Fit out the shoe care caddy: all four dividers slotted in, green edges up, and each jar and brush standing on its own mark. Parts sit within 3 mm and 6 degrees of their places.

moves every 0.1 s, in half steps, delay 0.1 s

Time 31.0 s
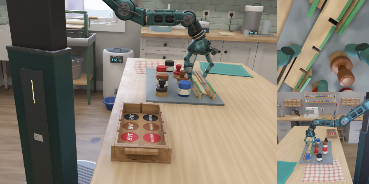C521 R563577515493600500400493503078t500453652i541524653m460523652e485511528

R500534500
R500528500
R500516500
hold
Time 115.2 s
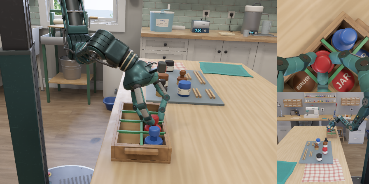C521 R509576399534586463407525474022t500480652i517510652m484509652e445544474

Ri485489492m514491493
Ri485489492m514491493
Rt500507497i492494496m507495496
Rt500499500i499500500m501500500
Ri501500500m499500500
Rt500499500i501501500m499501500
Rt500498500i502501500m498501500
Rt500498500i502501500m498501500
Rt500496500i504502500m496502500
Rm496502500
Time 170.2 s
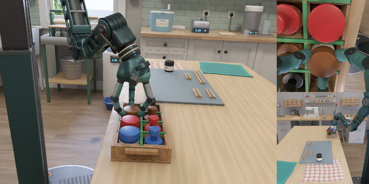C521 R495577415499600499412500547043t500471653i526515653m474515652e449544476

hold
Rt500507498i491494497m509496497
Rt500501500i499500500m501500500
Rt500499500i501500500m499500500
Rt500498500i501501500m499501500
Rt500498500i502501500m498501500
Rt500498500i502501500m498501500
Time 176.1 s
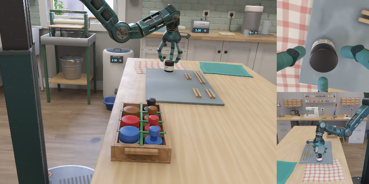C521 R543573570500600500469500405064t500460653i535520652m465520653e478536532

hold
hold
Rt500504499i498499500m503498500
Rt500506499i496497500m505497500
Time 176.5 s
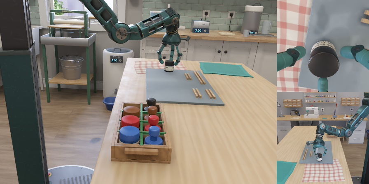C521 R543576570500600500469500405064t500460653i535520652m465520653e477536532

hold
Rt500505500i496497500m505497500
Rt500504500i496498500m505497500
Rt500504500i496498500
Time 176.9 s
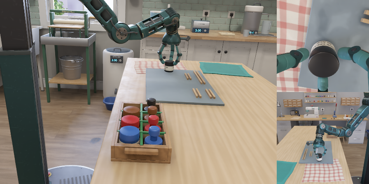C521 R543576570500600500469500405052t500467652i530518652m471517653e477536532

Rt500504500i496498500m505497500
Rt500504500i496497500m501500500
Rt500502500i496498499m504498499
Rt500507497i490494496m510494495
Rt500511495i484491493m517490492
Rt500512495i483490493m518490492
R500496500
R500476500m516491493
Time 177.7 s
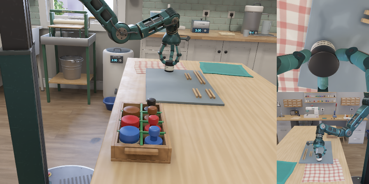C521 R543576570500600500469500405044t500471652i527516652m474515652e477536532

R500456500
R500448500
R498450499
R500466500
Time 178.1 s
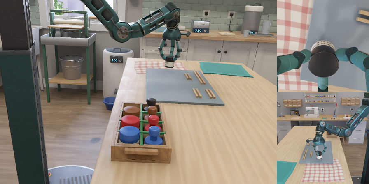C521 R543570570500600500469500405043t500471652i527516652m474515652e479535533

hold
hold
hold
R499496477501506498500
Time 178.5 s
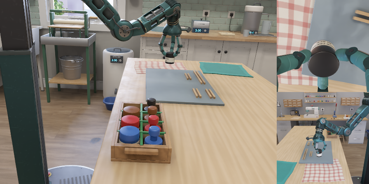C521 R543565570500600500469500405043t500471652i527516652m474515652e480534533

R496492451501516498500
R491492424500526500500
R489492405499532502500
R486496393499534502500
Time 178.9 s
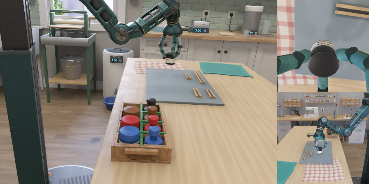C521 R542563558501600500456500410043t500471652i527516652m474515652e478537528

R484498393500534500500
R482498394500536500500
R479498396499536502500
R477498395498536501500
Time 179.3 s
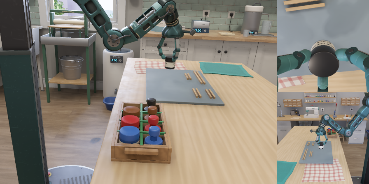C521 R539563537501600500437501422043t500471652i527516652m474515652e473542518

R475500394498536499500
R475500394500536500500
R473498394499536502500
R470498397498534501500
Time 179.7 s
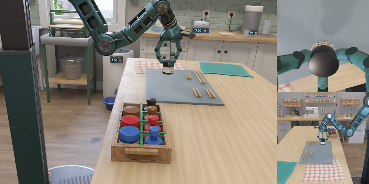C521 R533563512500600501416501445043t500471652i527516652m474515652e467546510

R468500398498534499500
R466500398498536499500
R464500397499536502500
R463500399499536502500
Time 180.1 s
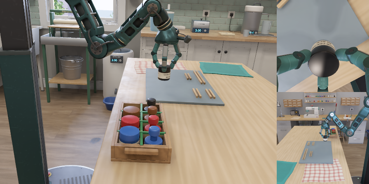C521 R526563489501600500405500469043t500471652i527516652m474515652e461547502

R461500401498536501500
R458500402498536499500
R457500401498536499500
R454500403498536501500
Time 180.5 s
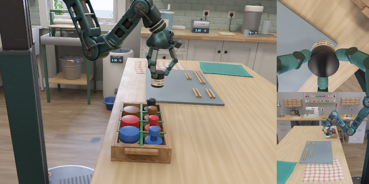C521 R517563468500600500400500496043t500471652i527516652m474515652e457548495

R454498403499536502500
R452500404500536500500
R451502406498536499500
R450504410498536501500
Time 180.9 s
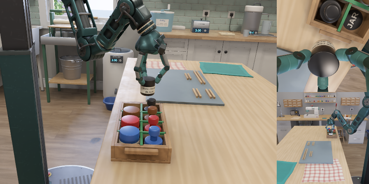C521 R507563447500600500403500523043t500471652i527516652m474515652e454547488

R452504415498534501500
R461508434498528499500
R471510456500520500500
R486506477
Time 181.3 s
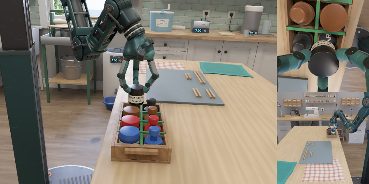C521 R498565430500600500410500545043t500471652i527516652m474515652e450546482

R496500493498502501500
hold
hold
hold
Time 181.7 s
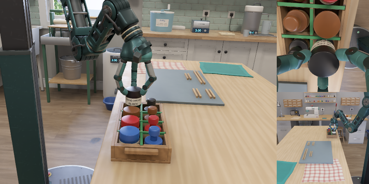C521 R496566428499600499412500547043t500471652i527516652m474515652e450546481

hold
R498502508
R494506513
R495516511500502500500
R498526506
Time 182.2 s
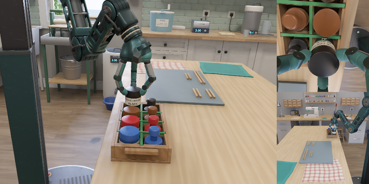C521 R496566430499600499412500547043t500471652i527516652m474515652e449547482

R499532502
R500536500
R500534500
R499528502
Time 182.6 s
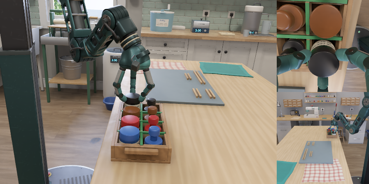C521 R496573430499600499412500547043t500471652i527516652m474515652e447548485

R499518502t500512496i484490493m515490494
hold
hold
Rt500509497i488493495m512493496
